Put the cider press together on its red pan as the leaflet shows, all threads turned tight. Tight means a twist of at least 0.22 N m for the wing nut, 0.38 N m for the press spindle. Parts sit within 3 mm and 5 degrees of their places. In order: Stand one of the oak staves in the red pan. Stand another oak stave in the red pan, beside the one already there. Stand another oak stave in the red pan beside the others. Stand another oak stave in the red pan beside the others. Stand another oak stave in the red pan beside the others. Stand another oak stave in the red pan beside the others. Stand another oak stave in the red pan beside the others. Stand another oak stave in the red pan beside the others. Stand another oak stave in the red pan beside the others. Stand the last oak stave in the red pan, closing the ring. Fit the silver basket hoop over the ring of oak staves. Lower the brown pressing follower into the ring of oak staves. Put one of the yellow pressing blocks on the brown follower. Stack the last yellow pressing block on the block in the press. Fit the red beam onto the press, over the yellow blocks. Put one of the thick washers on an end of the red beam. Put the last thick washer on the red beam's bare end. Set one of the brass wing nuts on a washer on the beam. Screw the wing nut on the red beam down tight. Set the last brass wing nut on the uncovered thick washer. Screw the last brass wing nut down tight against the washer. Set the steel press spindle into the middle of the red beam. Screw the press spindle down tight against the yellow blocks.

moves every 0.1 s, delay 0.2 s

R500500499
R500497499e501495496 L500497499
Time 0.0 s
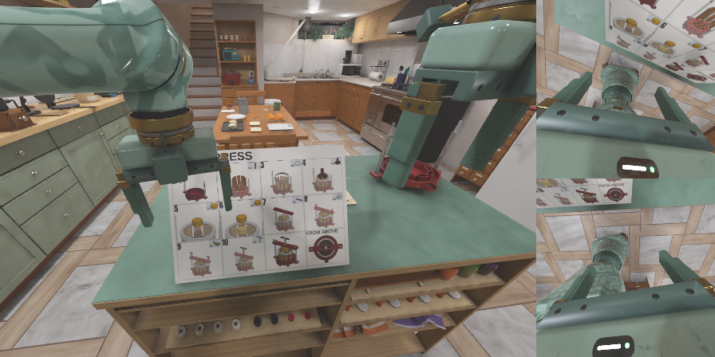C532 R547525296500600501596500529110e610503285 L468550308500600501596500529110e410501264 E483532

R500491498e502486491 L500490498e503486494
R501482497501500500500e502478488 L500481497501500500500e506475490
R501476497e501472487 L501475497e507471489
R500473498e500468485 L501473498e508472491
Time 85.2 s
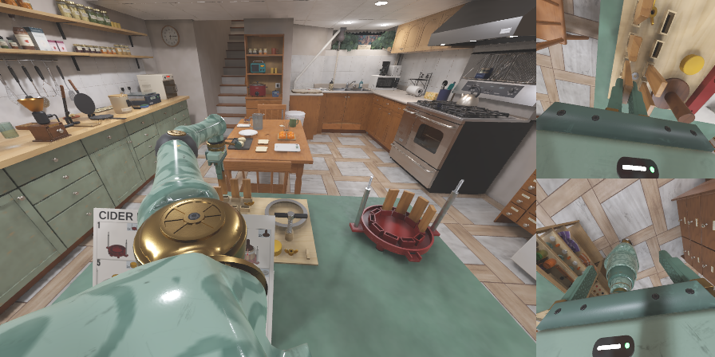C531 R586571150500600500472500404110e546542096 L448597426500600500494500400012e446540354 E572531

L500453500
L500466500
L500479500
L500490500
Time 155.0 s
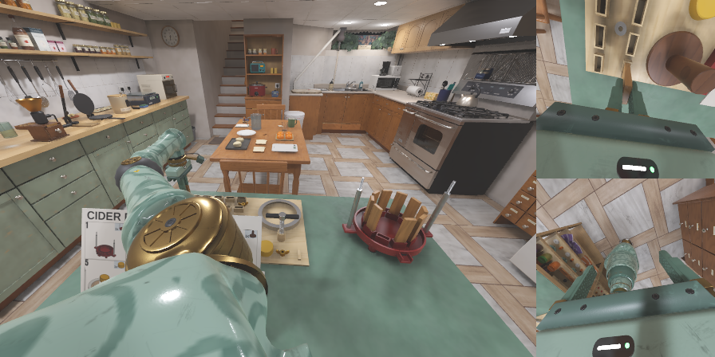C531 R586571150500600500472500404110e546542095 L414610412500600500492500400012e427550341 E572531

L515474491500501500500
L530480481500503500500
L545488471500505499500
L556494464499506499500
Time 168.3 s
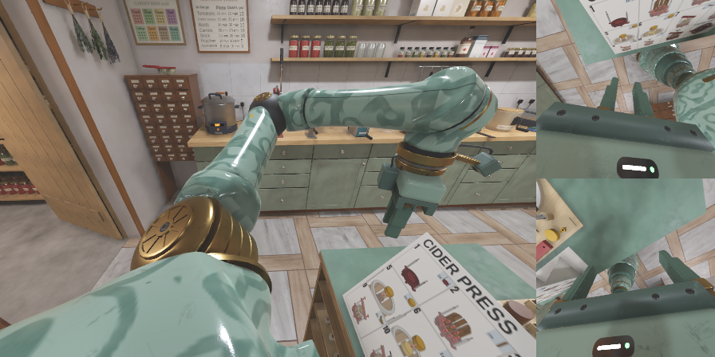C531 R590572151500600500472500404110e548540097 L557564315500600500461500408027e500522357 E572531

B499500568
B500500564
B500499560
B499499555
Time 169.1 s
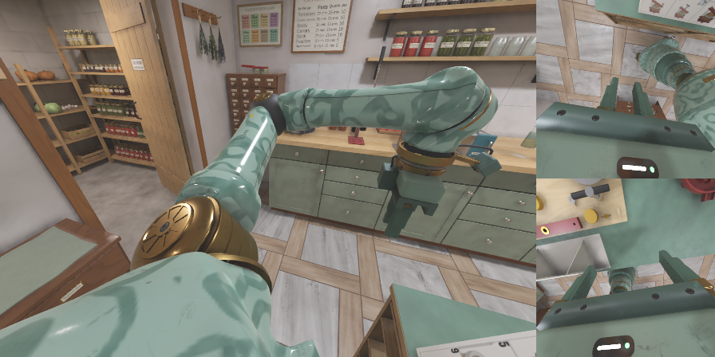C531 R590572152500600500472500404110e549540097 L557564315500600500461500408027e500522357 E572531

B500499530
B500499524
B499500518
B500500512
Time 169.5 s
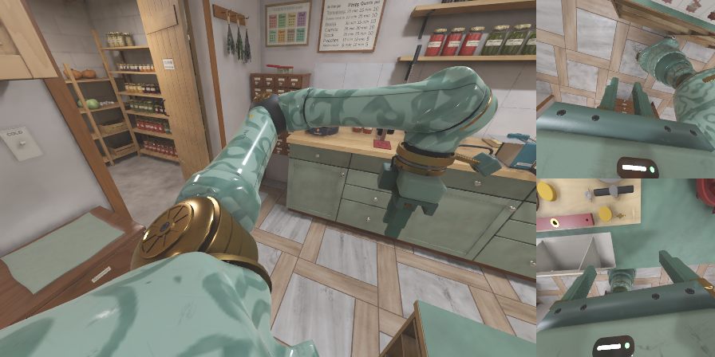C531 R590572151500600500472500404110e549540097 L557564315500600500461500408027e500522357 E572531

B500500506
hold
hold
hold
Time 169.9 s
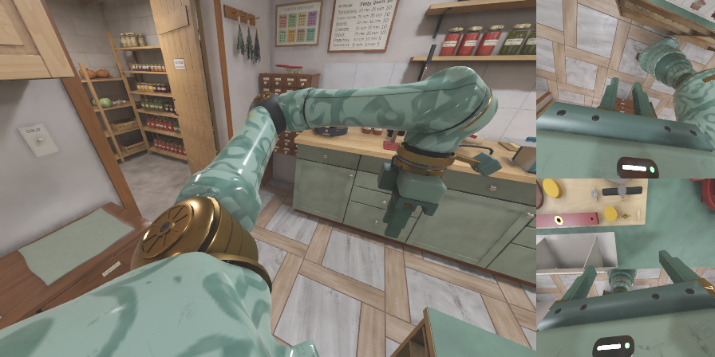C531 R590572151500600500472500404110e548540097 L557564315500600500461500408027e500522357 E572531

hold
hold
E494500
E478502
E455504
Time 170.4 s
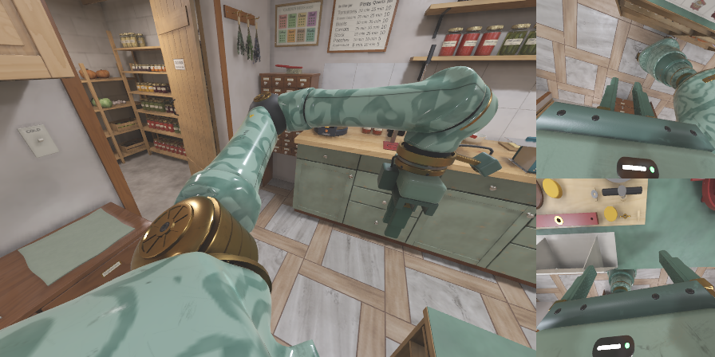C531 R591572152500600500473500404110e550540097 L556564315500600500462500408027e498522357 E571531

E427506
E400508
E376511
E355513
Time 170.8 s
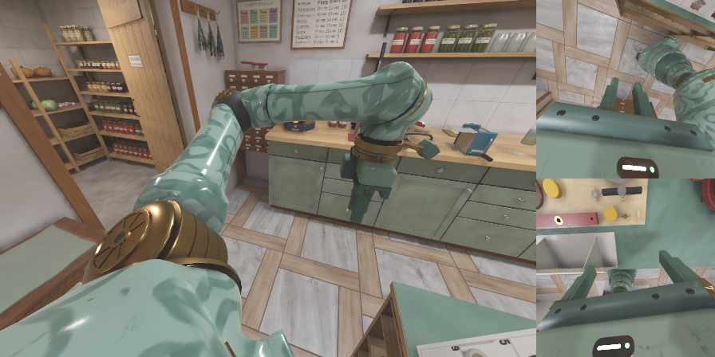C533 R609572184500600500503500400110e587539119 L526563329500600500491500400027e459521351 E553532

E339514
E327515
E320515
E319516
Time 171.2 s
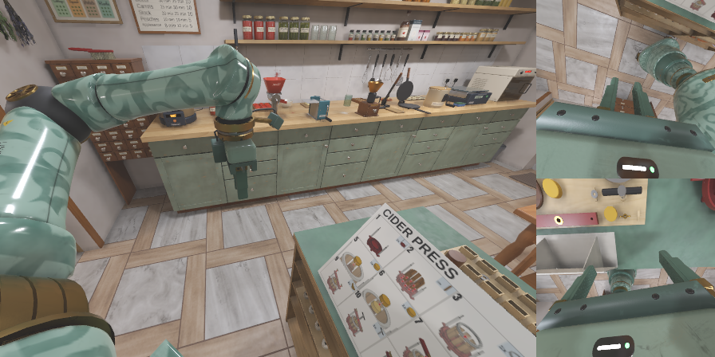C536 R614570252500600500557500418110e631538185 L466562327500600500548500412027e397520309 E520535

E324515
E334515
E349513
E368511
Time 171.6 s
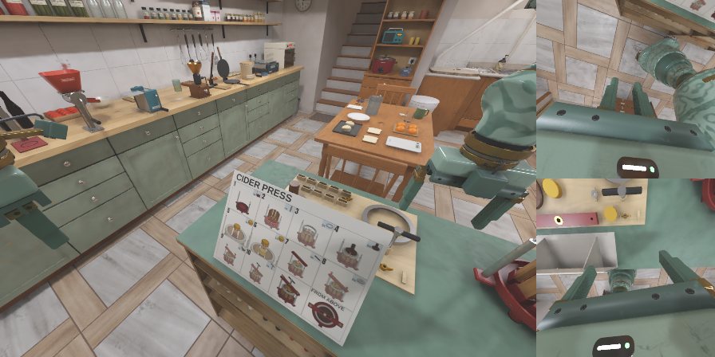C539 R566569325500600500598500480110e624536288 L406560278500600500595500468027e369518218 E477539

E391509
E418507
E448505
hold
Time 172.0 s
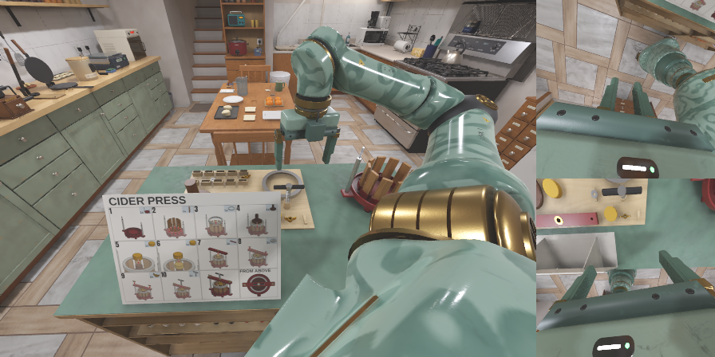C542 R510568345500600500596500530110e579535341 L393559227500600500598500518027e390517156 E448542

hold
hold
hold
hold
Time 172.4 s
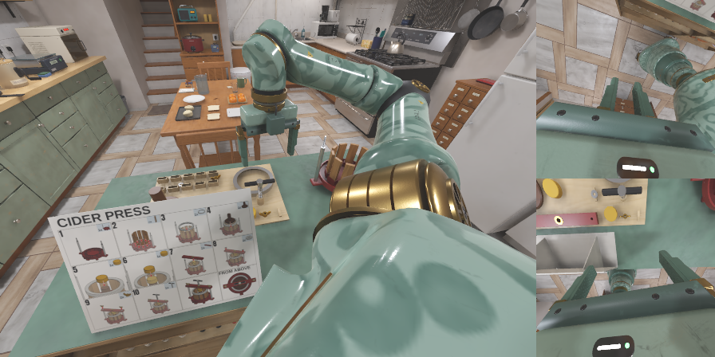C542 R499568346500600500592500538110e568535348 L394559218500600500596500527027e397517147 E442542

hold
R500500500500501500500
R498503503500505500500
R496507507501512499500
R492514512501521499500
R489519517502529499500
R487523520502535499500
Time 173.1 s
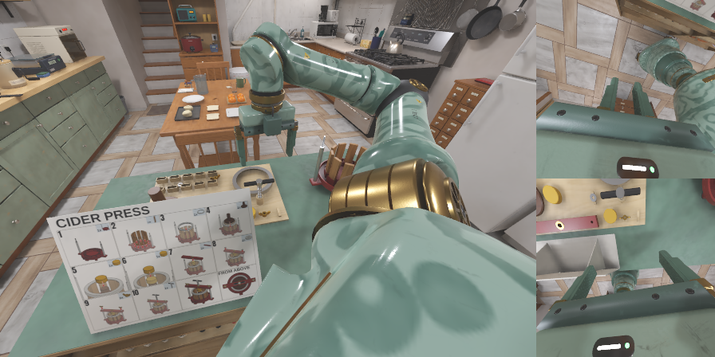C542 R498570348501600500596499527110e567534349 L394559218500600500596500527027e397517147 E442542

R485525522503539499460
R484526523503541500460
R484526524504541500460
R485526524504540500461
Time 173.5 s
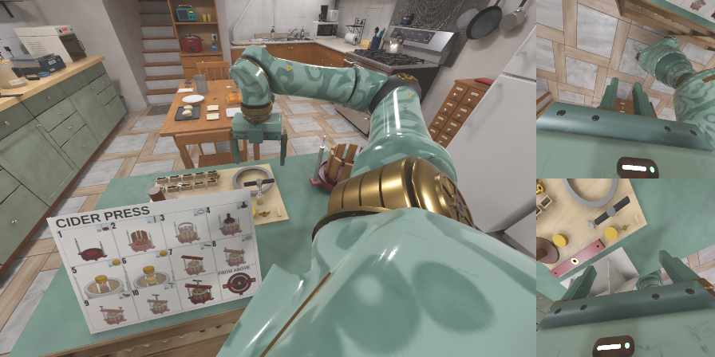C542 R493580357503600503597498476092e562532351 L394559218499600500596501527027e397517147 E442542

R485526524504540501500e481493505
R484526524505541501500e480496507
R484525524505541501500e478498506
R484526523505541502500e477500506
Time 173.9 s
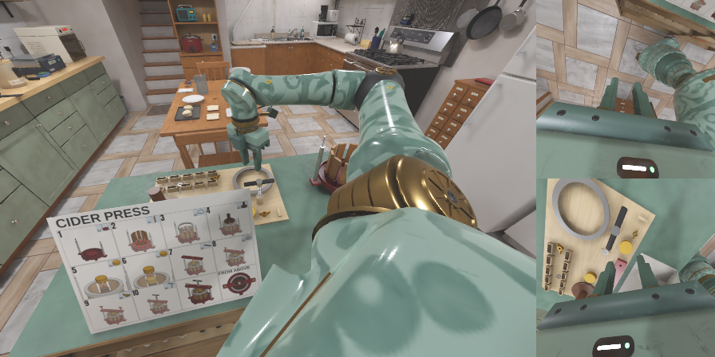C542 R486591367506600505568500427038e553530354 L394559218499600500596501527027e397517147 E442542

R484526524506541502500e476502506
R485526524506541502500
R485526524506540503500
R484526524506540503500
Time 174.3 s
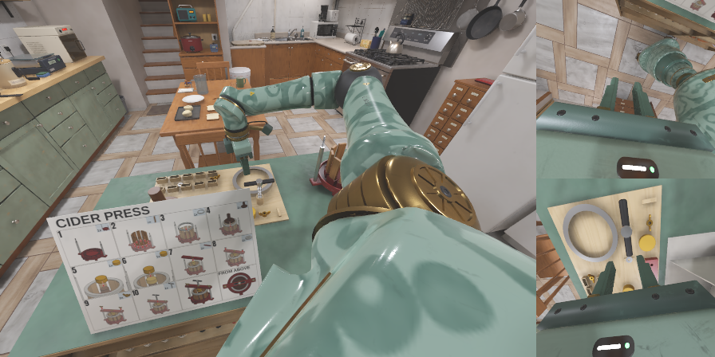C542 R480602377508599509515507401038e543531357 L394559218499600500596501527027e397517147 E442542

R484527523506540503500
R486532521506536503500
R488536518505530503500
R493532511504519502500
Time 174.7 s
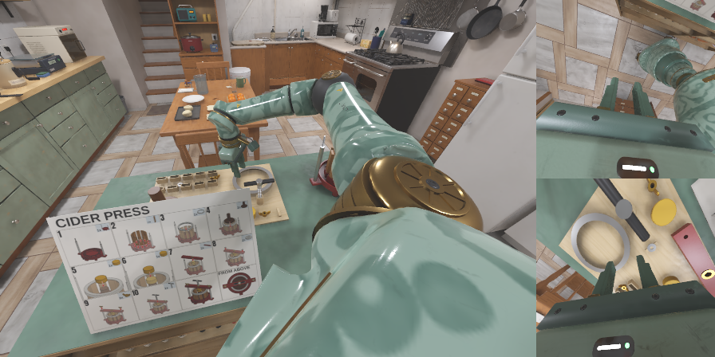C542 R474613387511599512459515410038e531536358 L394559218499600500596501527027e397517147 E442542

R497524505502508502500
R499513501501502501500
R500504500
R500500500
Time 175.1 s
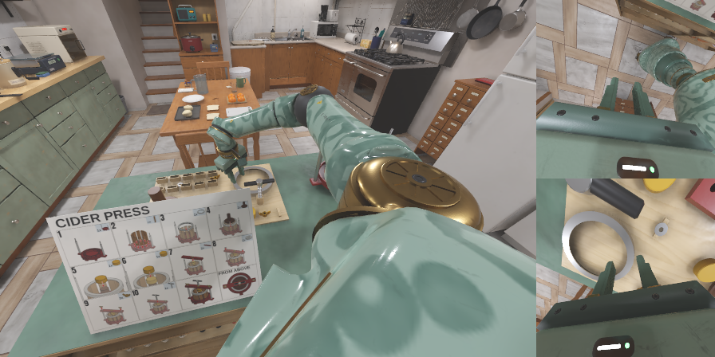C542 R471625391511599513439517422038e526542357 L394559218500600500596500527027e397517147 E442542

hold
hold
R501507500501500500497
R501516499501500500497
R501524499500500500500
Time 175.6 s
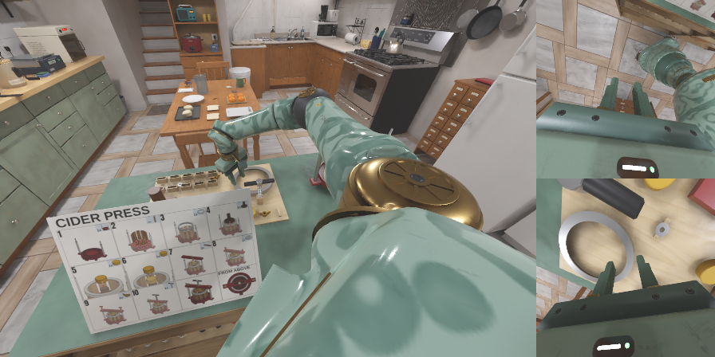C542 R471626391511599513439517422038e525542357 L394559218500600500596500527027e397517147 E442542

R501528499
R502525499
R501517499
R500508500
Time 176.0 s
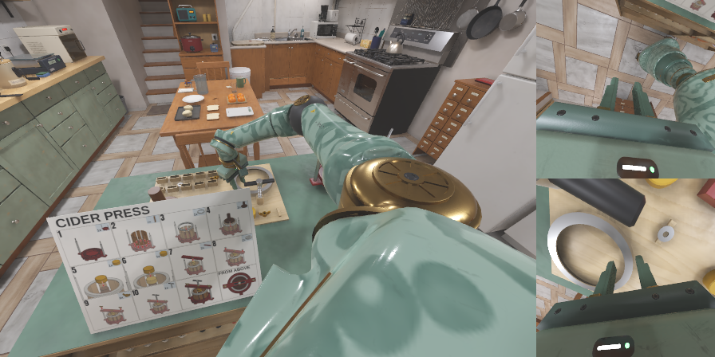C542 R472638390511598513440518422035e523548356 L394559218500600500596500527027e397517147 E442542

R500502500
hold
R501500500500500501465
hold
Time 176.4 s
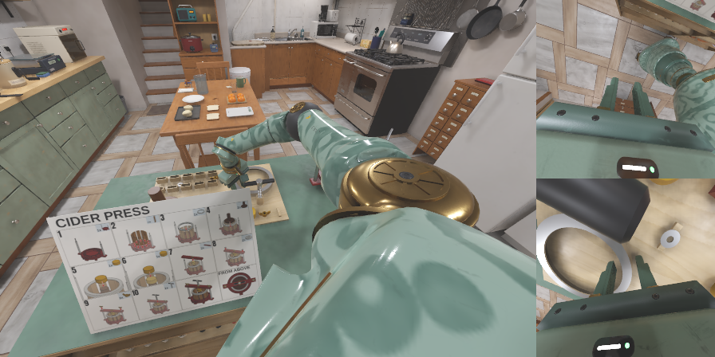C542 R472640390511598513440517422035e522549356 L394559218500600500596500527027e397517147 E442542

hold
hold
hold
hold
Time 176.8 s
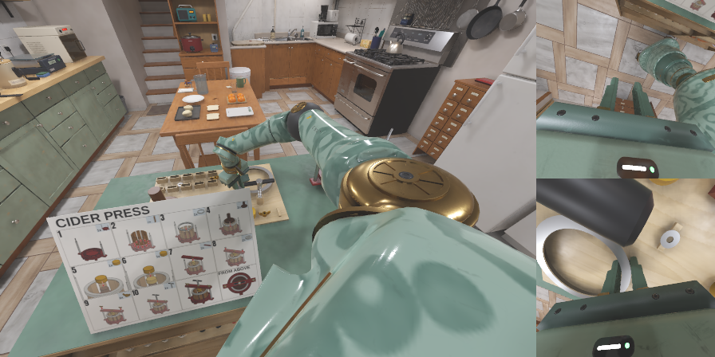C542 R472640390510599513439516422018e523549356 L394559218500600500596500527027e397517147 E442542

R500490500501500499500
R501479501
R507463504
R517453509
R533455519
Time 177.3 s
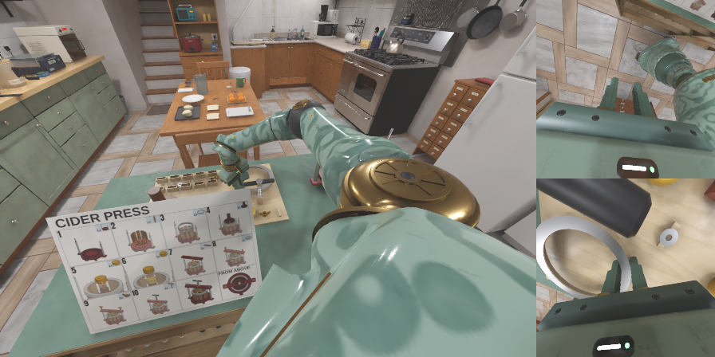C542 R472635391510599513439517422018e526545357 L394559218500600500596500527027e397517146 E442542

R548464528500501499500
R556470533500502499500
R557472534
R556472533501502500500
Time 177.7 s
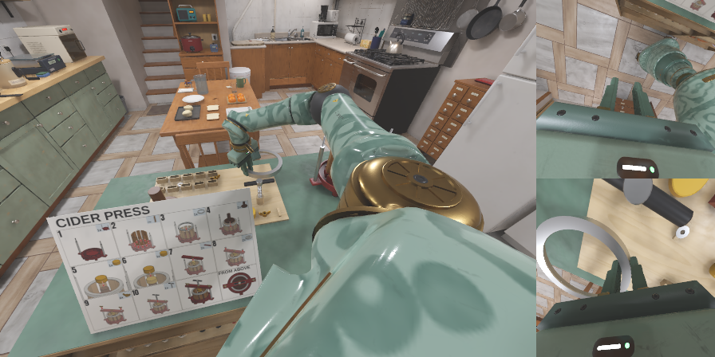C542 R487618399510599513439517423018e542538357 L394559218500600500596500527027e397517147 E442542

R556471533
R556471533
R557471532501502499500
R559471526
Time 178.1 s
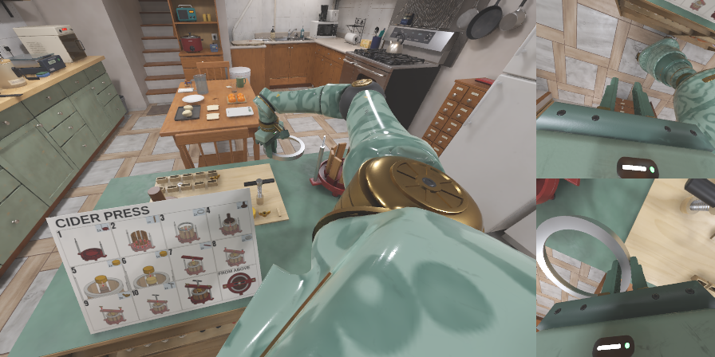C542 R514605414510599512437516424018e555537354 L394559218500600500596500527027e397517147 E442542

R561469516
R562469499502501499500
R560471483501502499500
R555474468e548519469
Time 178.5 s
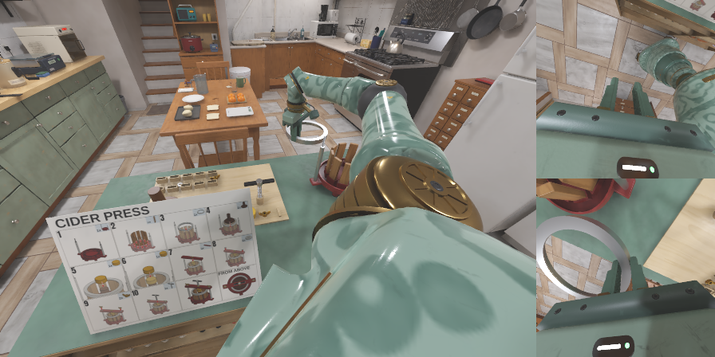C542 R536595421510599512435516425017e567537349 L394559218500600500596500527027e397517146 E442542

R550478457e549519463
R546487450500501499500e549509457
R543497450e545496454 Le500500500
R532516461500501499500e533498462
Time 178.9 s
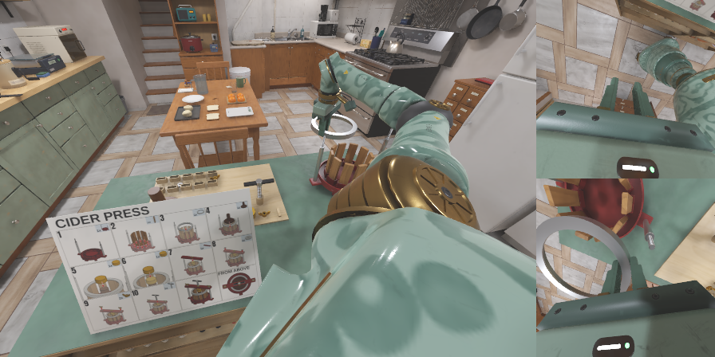C542 R558586407510599513434516427017e587544334 L394559218500600500596500527027e397517146 E442542

R519534476e520506474
R508536489e508510487 Le500500500
R503526497e502510495
R500512499e500505499
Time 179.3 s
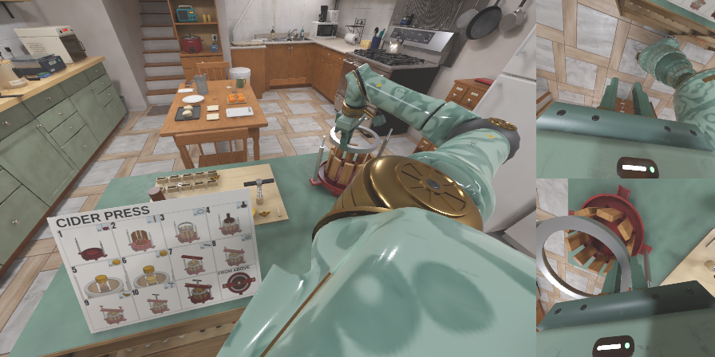C542 R570596393511599512433516427017e596546322 L394559218500600500596500527027e397517147 E442542

hold
hold
R500498500501500499500
hold
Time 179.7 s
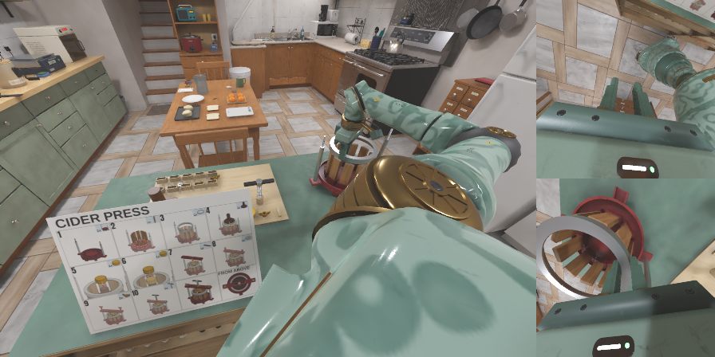C542 R570600393511599512433516427017e596547322 L394559218500600500596500527027e397517147 E442542

R500498500501500499500
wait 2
R500498500501500499500
R501499499
R502503498500500499500
R504506496499500500500
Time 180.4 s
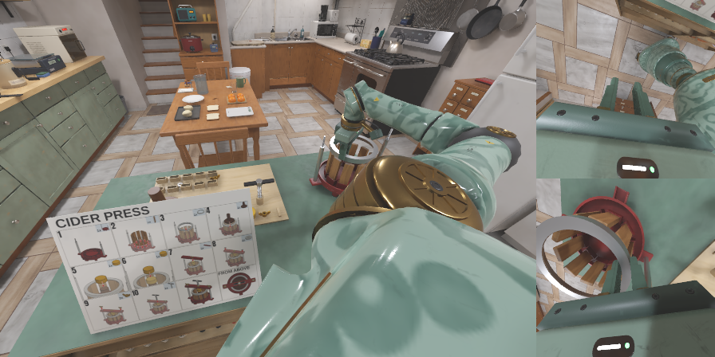C542 R570600393512599512433517428017e596547322 L394559218500600500596500527027e397517147 E442542

R503505497499500500500
hold
hold
hold
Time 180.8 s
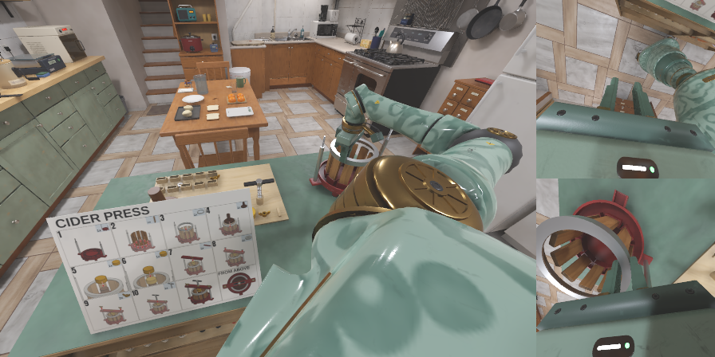C542 R571602392511599510433515427017e597547321 L394559218500600500596500527027e397517147 E442542

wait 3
R500499499
R500501499
R500503500
R500504500
R500503500
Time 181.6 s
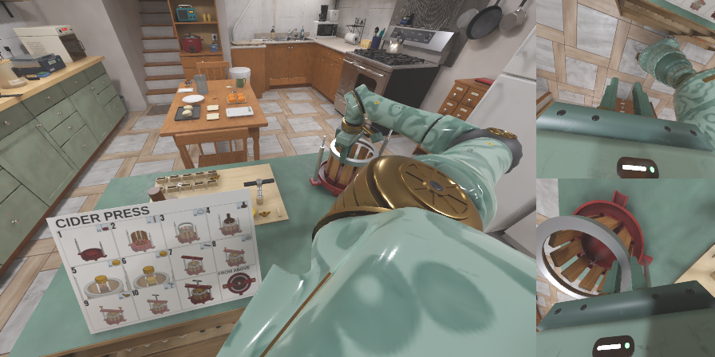C542 R571603391511599510433515427017e597548321 L394559218500600500596500527027e397517147 E442542

R500503500
R500503500
R500503500
R501503500
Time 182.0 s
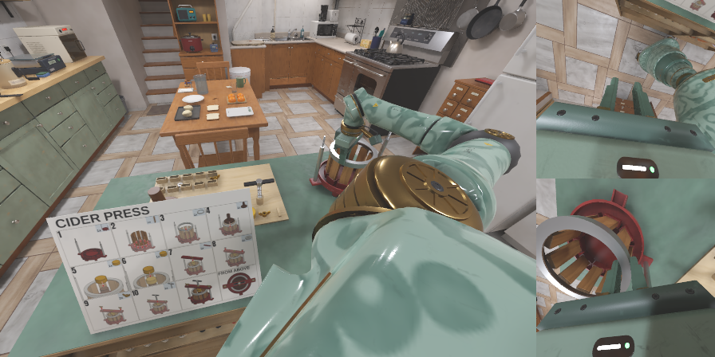C542 R571605392511599510433515427017e597548321 L394559218500600500596500527027e397517147 E442542

R501504500
R501504499
R500503499
R500498500
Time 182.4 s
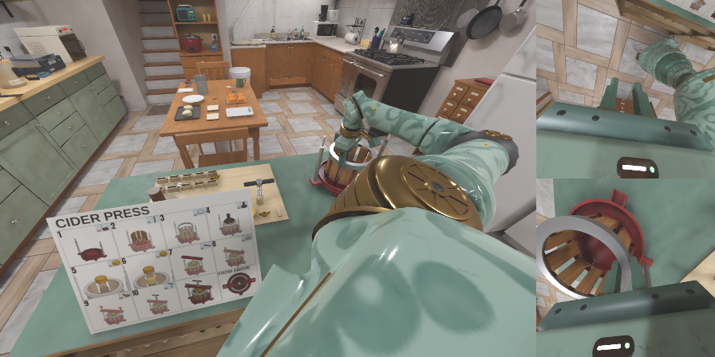C542 R571607392511599510433515427017e596549321 L394559218500600500596500527027e397517147 E442542

hold
hold
R500499499
hold
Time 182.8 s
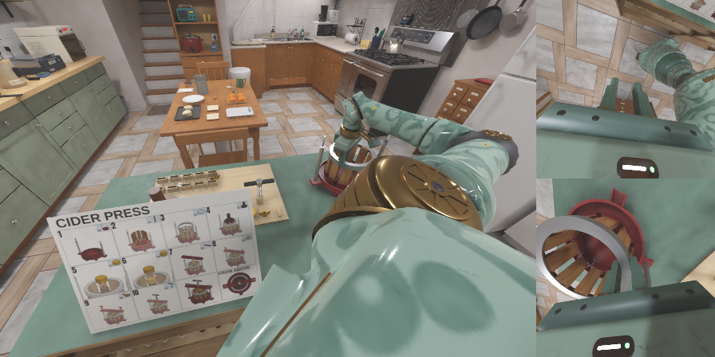C542 R571607392511599510433515427017e596549321 L394559218500600500596500527027e397517146 E442542

hold
hold
R500499500500500500515
hold
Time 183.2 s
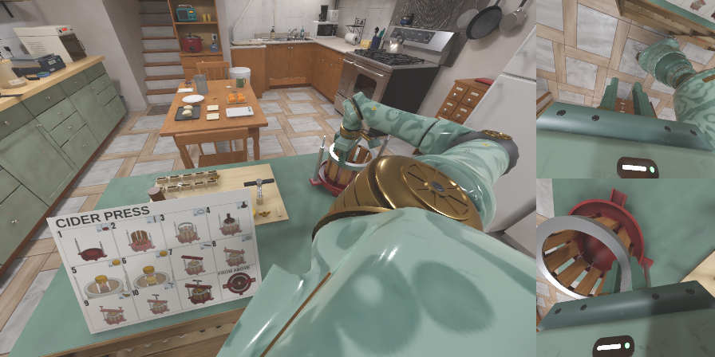C542 R571607391511599510433515427017e596549321 L394559218500600500596500527027e397517147 E442542

hold
R501500500
hold
hold
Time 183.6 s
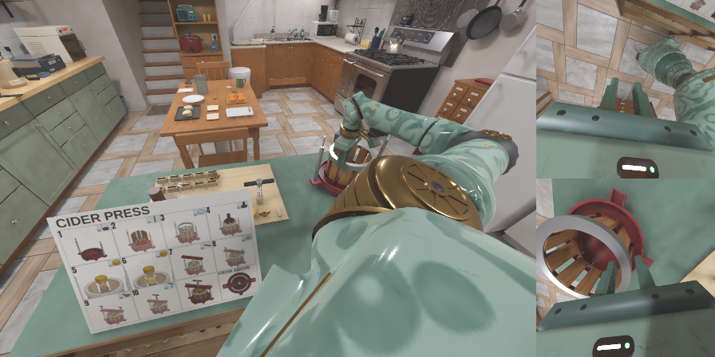C542 R571607392511599510433515427032e596549321 L394559218500600500596500527027e397517147 E442542

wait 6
R499491499
R494483497
R479481491500499501500
R462485485e497497505
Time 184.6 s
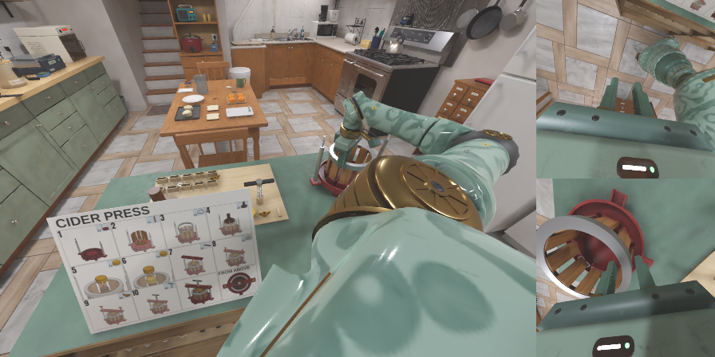C542 R570605391511599510433515427032e597547321 L394559218500600500596500527027e397517147 E442542

R448492479499499502500e493501510
R440499476499499503500e489505514
R437503475499499503500e485504519
R435503476499499503532e482500523
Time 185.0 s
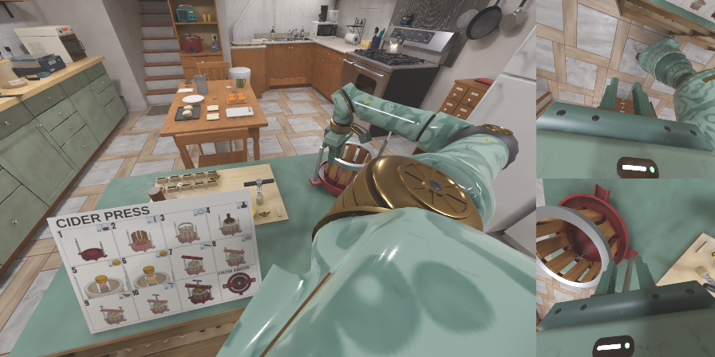C542 R553600385509599511434514426032e594547325 L394559218500600500596500527027e397517147 E442542

R434504478499499503500e476497528
R433503481500499503500e469494532
R433503484500499503500
R432503487499499503500
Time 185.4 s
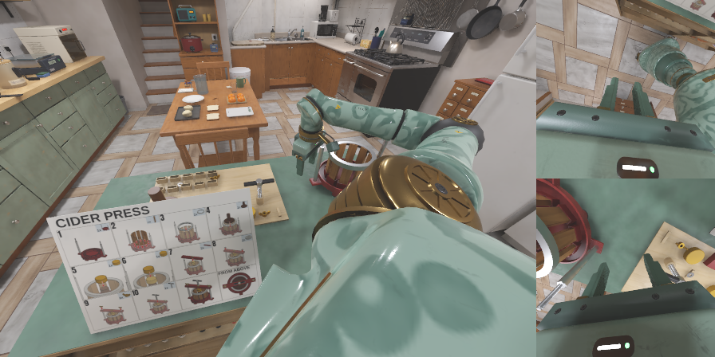C542 R526602376505599511434511425064e584546337 L394559218499600500596501527027e397517147 E442542

R431503490499499504500
R431502493500499504500
R431502495500499504500
R430503495500499504500
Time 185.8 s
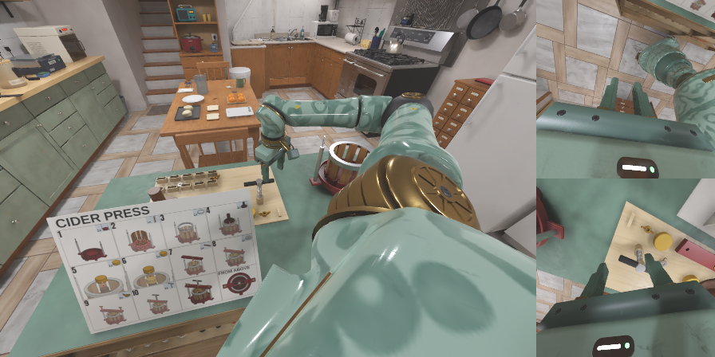C542 R494603371501599511435508424064e563537351 L394559218499600500596501527027e397517147 E442542

R430503495500499504500e435485514
R430503495500499504500e433487508
R430503496500499504500e435494502
R430503496500499504500
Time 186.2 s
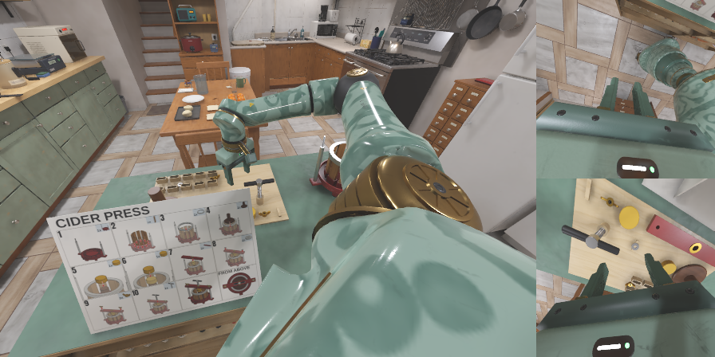C542 R469605370497599510436506423064e536530357 L394559218499600500596501527027e397517147 E442542

R429502496501499504500
R429502495501499504500
R429502495501499505500
R431503496
